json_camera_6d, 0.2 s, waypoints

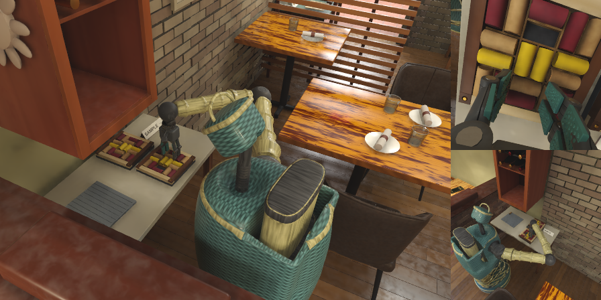R -263 8 1752, -4 77 63, -88 -33 34, 54. Base. Camera 1202, 5 -77 -64
{"arm": {"position": [-0.263, 0.008, 1.752], "rotation": [-0.469, 0.544, -0.696, -0.882, -0.326, 0.340], "gripper": 0.054}, "base": [0.000, 0.000, 0.000]}

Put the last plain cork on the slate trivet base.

{"arm": {"position": [-0.278, 0.007, 1.731], "rotation": [-0.469, 0.547, -0.693, -0.882, -0.325, 0.340], "gripper": 0.054}, "base": [0.000, 0.000, 0.000]}
